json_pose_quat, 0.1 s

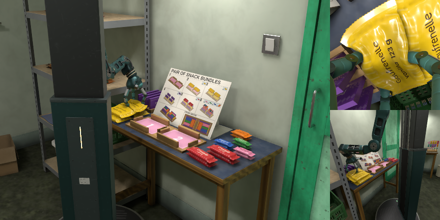R 415 -166 61, 0 0 -100, 28 96 0, 76, tips 0 -50 152, 42 24 153, -35 20 152. Base. Camera -1532 -385 730, 94 2 -34, 2 -100 1
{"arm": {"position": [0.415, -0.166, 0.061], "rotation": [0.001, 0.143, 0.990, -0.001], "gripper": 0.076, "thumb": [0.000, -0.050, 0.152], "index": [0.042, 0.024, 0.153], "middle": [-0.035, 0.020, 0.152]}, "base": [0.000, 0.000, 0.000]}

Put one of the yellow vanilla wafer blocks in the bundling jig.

{"arm": {"position": [0.415, -0.166, 0.070], "rotation": [0.000, 0.143, 0.990, 0.000], "gripper": 0.062, "thumb": [0.000, -0.049, 0.152], "index": [0.038, 0.022, 0.152], "middle": [-0.035, 0.020, 0.153]}}
